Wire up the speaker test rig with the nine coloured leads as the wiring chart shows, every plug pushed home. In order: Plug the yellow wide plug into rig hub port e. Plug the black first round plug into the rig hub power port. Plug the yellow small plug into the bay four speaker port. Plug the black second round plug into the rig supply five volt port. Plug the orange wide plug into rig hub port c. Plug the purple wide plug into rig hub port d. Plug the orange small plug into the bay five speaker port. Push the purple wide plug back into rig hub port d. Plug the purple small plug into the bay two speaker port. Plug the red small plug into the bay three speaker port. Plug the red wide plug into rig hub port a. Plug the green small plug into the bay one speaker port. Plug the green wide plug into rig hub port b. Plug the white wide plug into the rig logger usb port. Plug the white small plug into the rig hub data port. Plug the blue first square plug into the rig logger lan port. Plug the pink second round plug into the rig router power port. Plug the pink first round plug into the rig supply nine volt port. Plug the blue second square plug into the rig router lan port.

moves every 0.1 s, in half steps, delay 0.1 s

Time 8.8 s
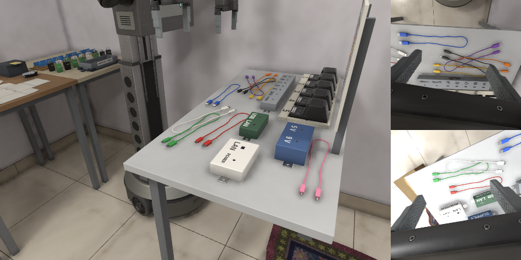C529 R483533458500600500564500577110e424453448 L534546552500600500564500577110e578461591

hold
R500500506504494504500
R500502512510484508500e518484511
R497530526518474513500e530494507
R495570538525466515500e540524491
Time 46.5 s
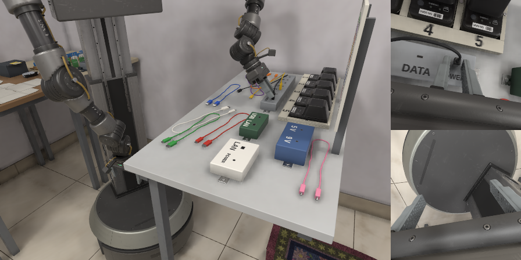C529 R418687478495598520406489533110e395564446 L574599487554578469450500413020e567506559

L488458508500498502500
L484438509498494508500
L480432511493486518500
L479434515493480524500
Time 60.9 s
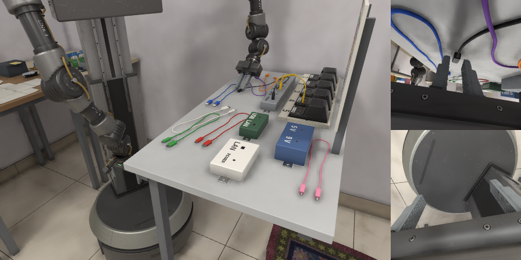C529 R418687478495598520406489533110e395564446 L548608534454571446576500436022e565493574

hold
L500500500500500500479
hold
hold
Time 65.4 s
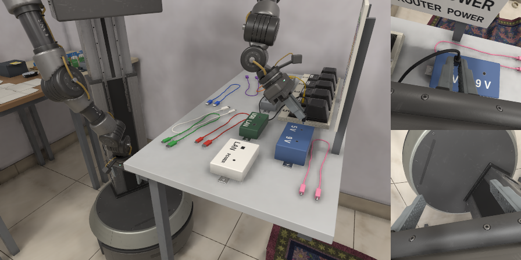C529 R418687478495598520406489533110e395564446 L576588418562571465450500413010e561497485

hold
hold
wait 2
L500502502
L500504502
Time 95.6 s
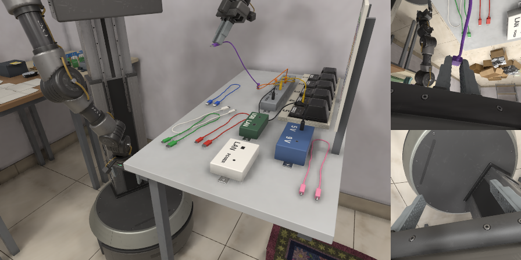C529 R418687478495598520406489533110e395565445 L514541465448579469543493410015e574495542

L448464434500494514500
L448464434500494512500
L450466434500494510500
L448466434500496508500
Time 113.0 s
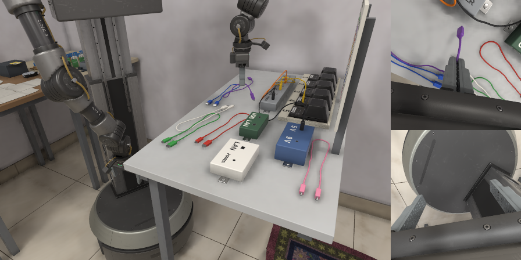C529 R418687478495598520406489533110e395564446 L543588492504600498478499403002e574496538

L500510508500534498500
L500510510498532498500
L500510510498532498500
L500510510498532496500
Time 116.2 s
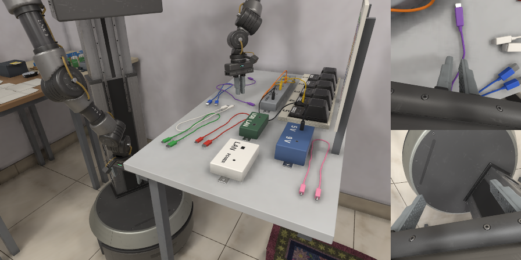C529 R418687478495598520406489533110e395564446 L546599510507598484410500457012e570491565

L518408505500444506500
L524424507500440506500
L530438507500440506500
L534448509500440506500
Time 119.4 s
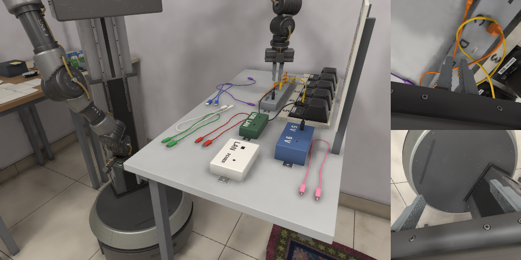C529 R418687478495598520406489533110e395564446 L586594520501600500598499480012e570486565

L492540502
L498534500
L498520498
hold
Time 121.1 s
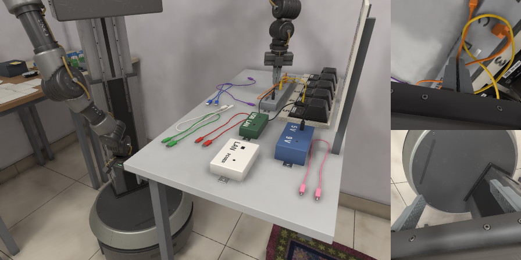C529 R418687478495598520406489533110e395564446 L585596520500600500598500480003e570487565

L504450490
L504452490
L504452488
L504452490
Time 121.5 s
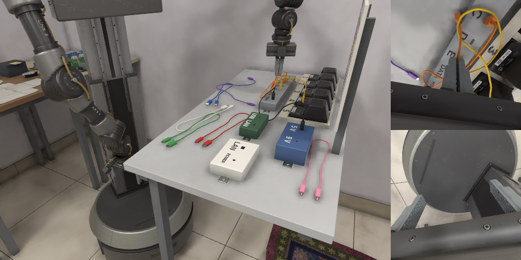C529 R418687478495598520406489533110e395564446 L586585518500600500598500480003e570483567

L504452490
L502452492
L502452490
L502454492
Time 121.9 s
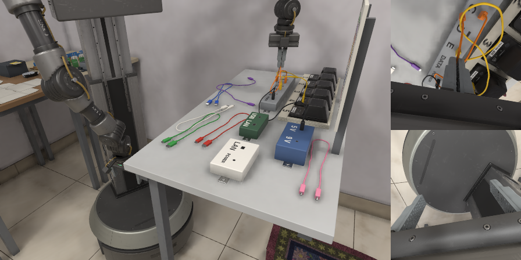C529 R418687478495598520406489533110e395564446 L587576516500600500598500480003e570481568

L502458494
L500474496
hold
hold
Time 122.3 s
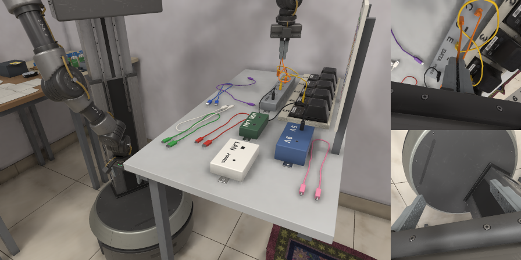C529 R418687478495598520406489533110e395564446 L587569515500600500598500480003e570480569

L500500500
hold
hold
hold
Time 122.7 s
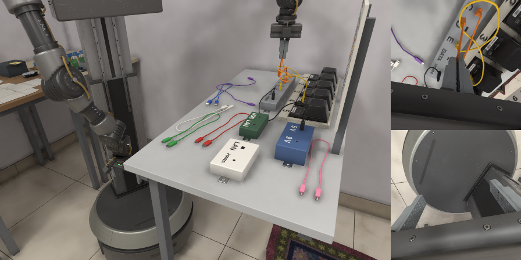C529 R418687478495598520406489533110e395564446 L587569515500600500598500480003e570480569

hold
hold
hold
hold
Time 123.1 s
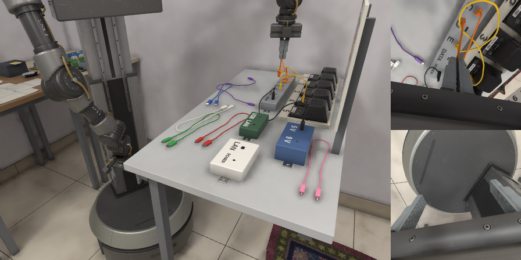C529 R418687478495598520406489533110e395564446 L587569515500600500598500480003e570480569

hold
hold
hold
L504498498500506500500
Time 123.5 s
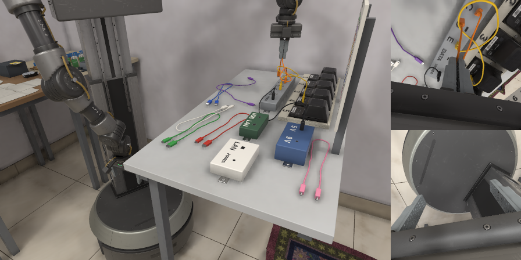C529 R418687478495598520406489533110e395564446 L587569515500600500598500480003e570480569

L508496496500510500500
L510496496500512500500
L508496496500512500500
L508498498500512500500
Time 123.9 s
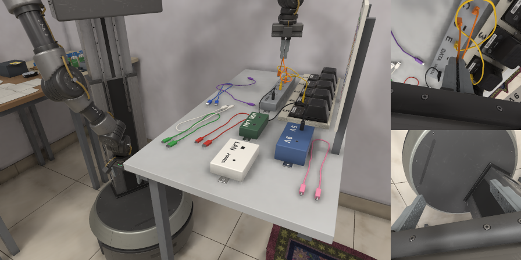C529 R418687478495598520406489533110e395564446 L589569515500600500596500474003e570480568

L508498498500512500500
L510496496500514500500
L510496496500512500500
L506498498500508500500
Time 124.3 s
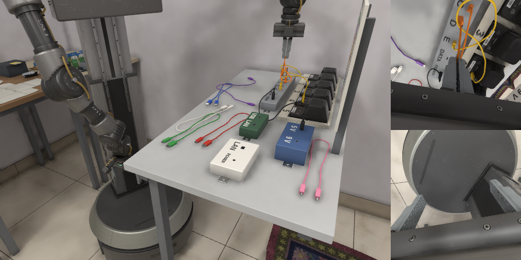C529 R418687478495598520406489533110e395564446 L591568514500600500594500465003e570480567

L502500498
hold
L500498500
hold
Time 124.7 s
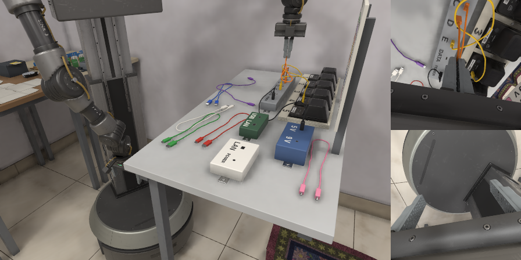C529 R418687478495598520406489533110e395564446 L591568514499600500593500463003e570480567

hold
hold
L508492502500504500500
L518482505500508500500
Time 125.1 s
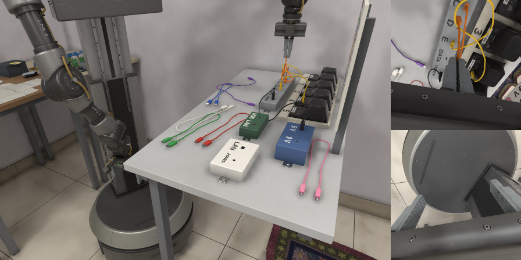C529 R418687478495598520406489533110e395564446 L591568514499600500593500463003e570480567

L520474507500512500500
L516470507502512500500
L514468504500510498500
L512468504500508498500
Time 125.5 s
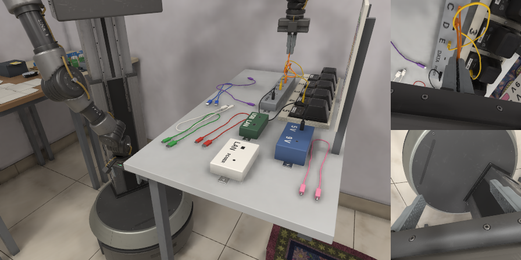C529 R418687478495598520406489533110e395564446 L595563515499600500590501456002e570479567

L508472504500506500500
Re500502500 L504474502500506500500e500484500
L504476502e500480500
Re500500500 L504476502500504500500e500476500
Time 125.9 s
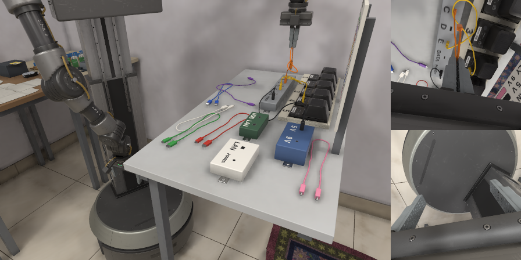C529 R418687478495598520406489533110e395564447 L597558516500600500588500452002e570477568

Re500500496 L502476502e500476498
L502476502500504500500e498480498
Re500500498 L502480500e500482500
L502492502
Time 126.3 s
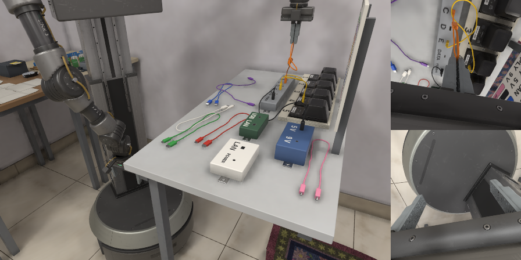C529 R418687478495598520406489533110e395564446 L597554516500600500587500451002e570474568

hold
hold
hold
hold
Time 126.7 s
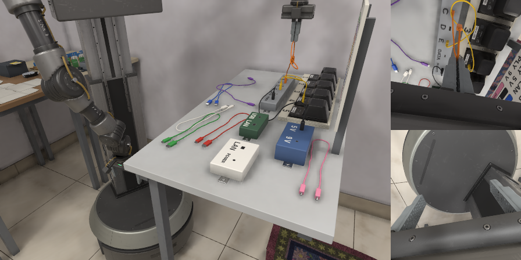C529 R418687478495598520406489533110e395564446 L597553516500600500587500450002e570473568

hold
hold
hold
hold
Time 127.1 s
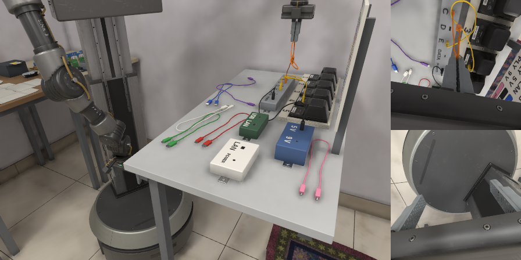C529 R418687478495598520406489533110e395564446 L597553516500600500587500450002e570473568

hold
hold
hold
hold
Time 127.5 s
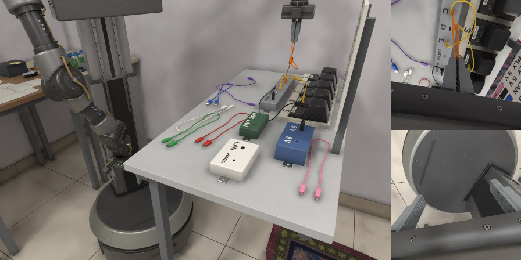C529 R418687478495598520406489533110e395564446 L597553516500600500587500450002e570473568

hold
hold
hold
hold
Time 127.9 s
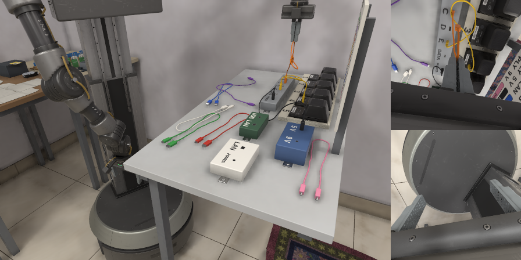C529 R418687478495598520406489533110e395564446 L597553516500600500587500450002e570473568

hold
hold
hold
L498496500492500490500
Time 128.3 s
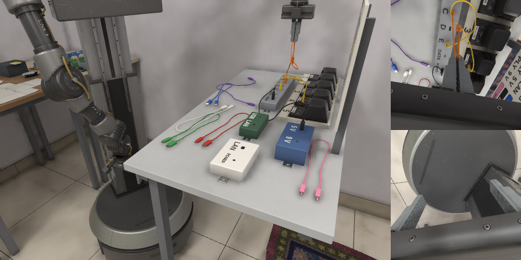C529 R418687478495598520406489533110e395564446 L597553516500600500587500450002e570473568

L498492500485500479500
L498490502477500473500
L498488502475500471500
L496486504475500471500e455536574
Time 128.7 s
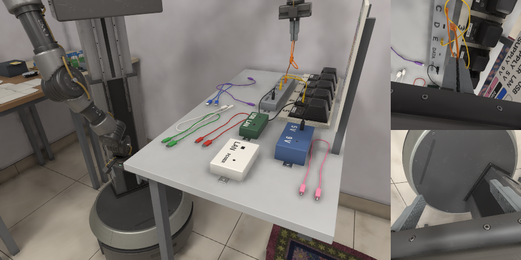C529 R418687478495598520406489533110e395564446 L597552516513599489586483451002e564479580

L492484508477500471500e449528574
L479480521481500477500e443520576
L465478535485500483500e437512578
L454488550494500494500e444492568
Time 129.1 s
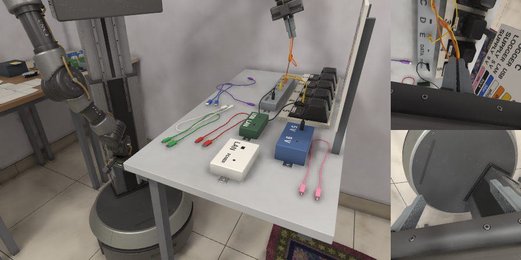C529 R418687478495598520406489533110e395564446 L595549519530592476581462455003e553484594

L450500558502500504500e454478552
L452516560510500512500e469468535
L458528559511500514500e475464525
L466540559513500514500
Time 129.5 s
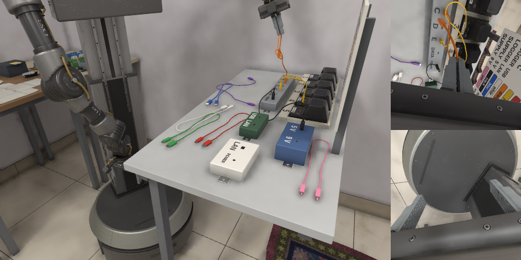C529 R418687478495598520406489533110e395564446 L585549530528593477582465455003e545478603

L472548557512500512500
L476554553512500510500
L482558547510500508500
L487564542510500508500
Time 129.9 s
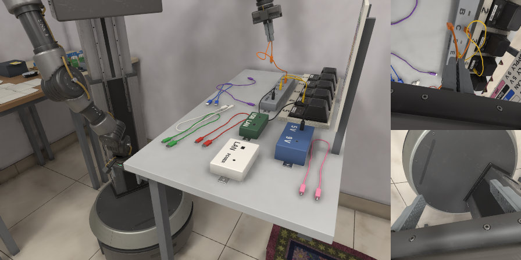C529 R418687478495598520406489533110e395564446 L580559541520597485584475452003e543477605

L493568536508500506500
L495568528508500504500e506514496
L499568524506500502500
L501560516504500502500
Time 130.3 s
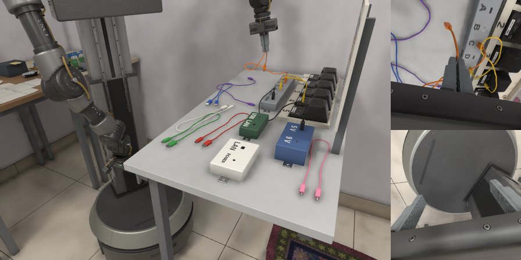C529 R418687478495598520406489533110e395564446 L578572547516598490585481451003e544479604

L502550512
L502530506
hold
hold
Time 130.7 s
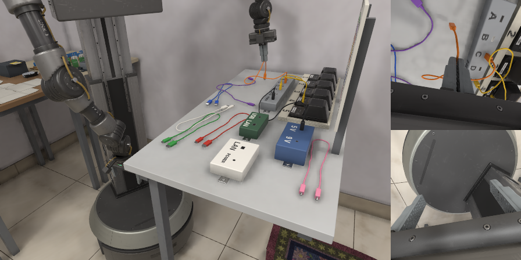C529 R418687478495598520406489533110e395564446 L579581549515599491585483451003e546479602

hold
hold
hold
hold
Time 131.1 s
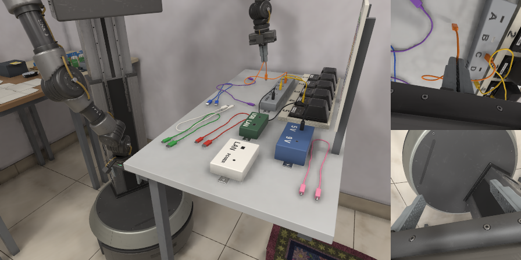C529 R418687478495598520406489533110e395564446 L579581549515598491585483451003e546479602

hold
hold
hold
hold
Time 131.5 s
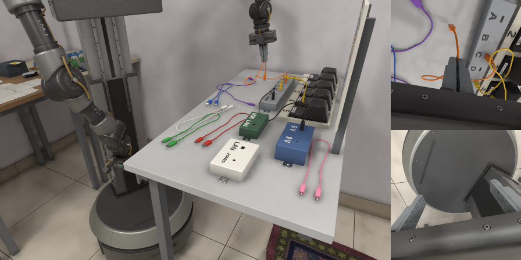C529 R418687478495598520406489533110e395564446 L579581549515598491585483451003e546479602

hold
hold
hold
hold
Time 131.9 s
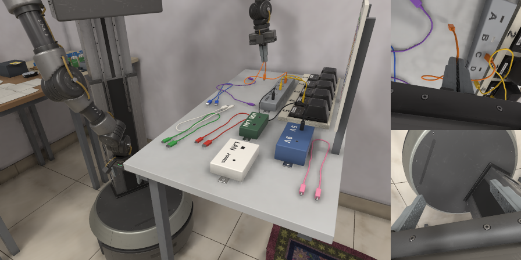C529 R418687478495598520406489533110e395564446 L579581549515598491585483451003e546479602

hold
hold
hold
hold
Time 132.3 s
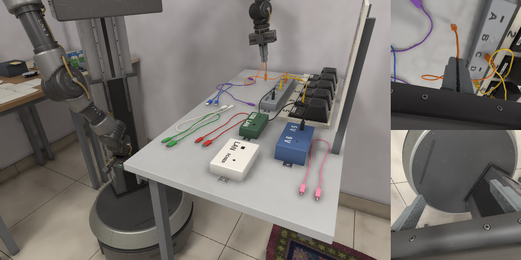C529 R418687478495598520406489533110e395564446 L579581549515598491585483451003e546479602

hold
hold
hold
hold
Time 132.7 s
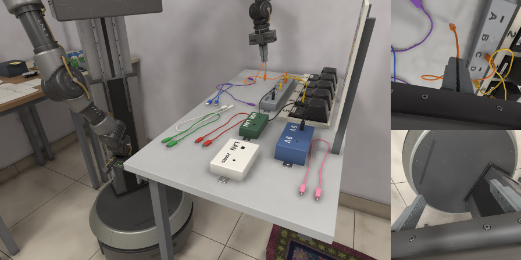C529 R418687478495598520406489533110e395564446 L579581549515598491585483451003e546479602

hold
hold
hold
hold
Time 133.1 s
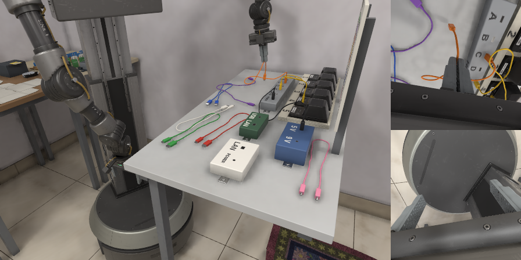C529 R418687478495598520406489533110e395564446 L579581549515598491585483451003e546479602

hold
hold
hold
hold
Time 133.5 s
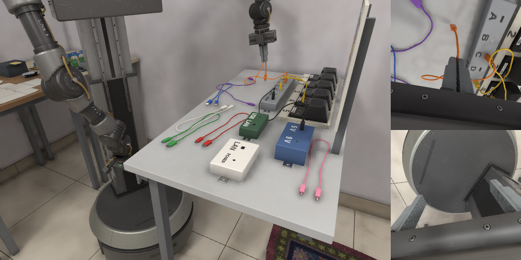C529 R418687478495598520406489533110e395564446 L579581549515598491585483451003e546479602

hold
L496516496502500502500
L494534492504500504500
L495546486504500506500
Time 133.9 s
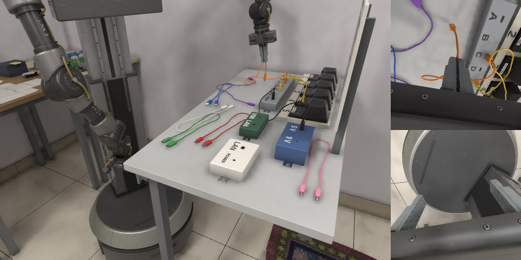C529 R418687478495598520406489533110e395564446 L579583549514599492585484451003e548480600

L493546484504500506500
L491544484504500506500e544496450
L489542482504500506500e548494440
L489542480504500508500e546498438
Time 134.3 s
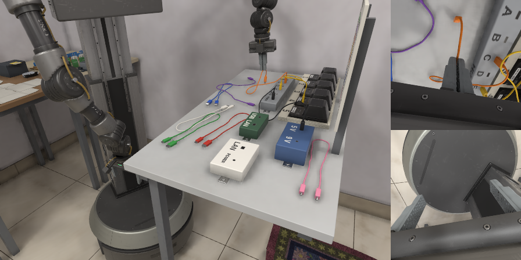C529 R418687478495598520406489533110e395564446 L577592546510599495586489450003e557479590

L489542478504500508500e544504438
L491540478504500508500
L489540478504500506500
L489538474504500506500
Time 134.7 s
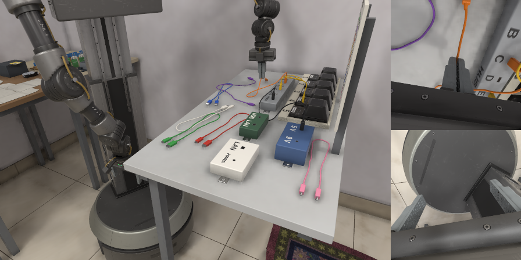C529 R418687478495598520406489533110e395564446 L575600542505600497586495450003e565481578

L487538474504500506500
L487534474504500506500e518526451
L489530478e513526462
L493520486502500502500e507518478
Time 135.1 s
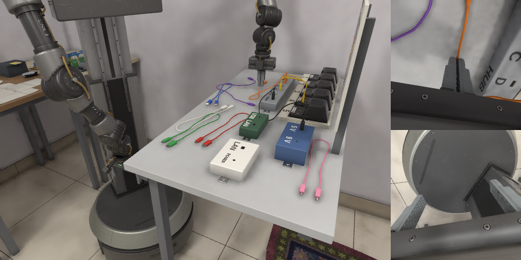C529 R418687478495598520406489533110e395564446 L573608536501600500587499450002e569485568

hold
hold
hold
L500498500500500500510
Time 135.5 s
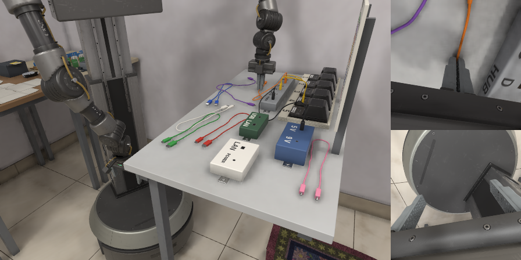C529 R418687478495598520406489533110e395564446 L572609535500600500587500450003e570486567

hold
hold
L498500500
L498496500
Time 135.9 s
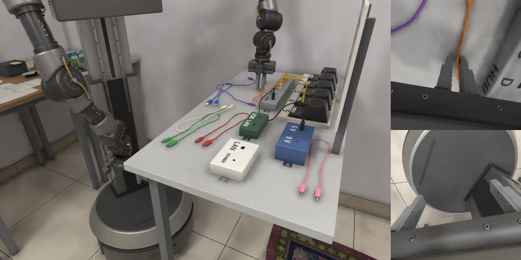C529 R418687478495598520406489533110e395564446 L573609535500600500587500450013e569486567

L498470496500504502500
L498442494502512506500
L488424500506530510500
L478422509509546516500
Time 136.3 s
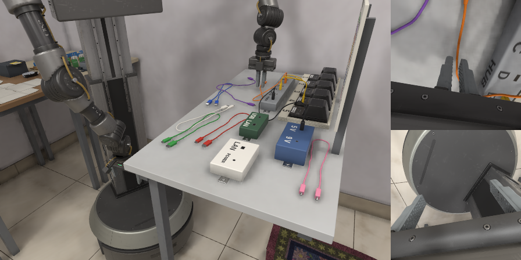C529 R418687478495598520406489533110e395564446 L572602535498600501584503445013e568482572

L471432517511554520500
L471446523511556520511
L471458527511556520500
L473464531513556520500
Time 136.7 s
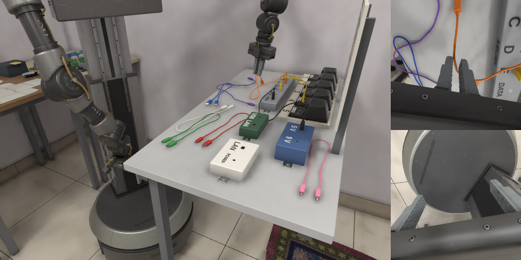C529 R418687478495598520406489533110e395564446 L568591538489599509562514423013e566480575

L475470533513556522500
L479474533513556522500
L483480531511556520500
L487484532511556520500
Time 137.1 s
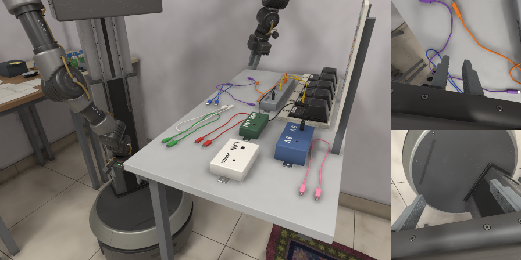C529 R418687478495598520406489533110e395564446 L562584545480595524522529407024e567480573

L489486534511556520500
L493488534511554520500
L497492532511554520500
L501494530513556520500
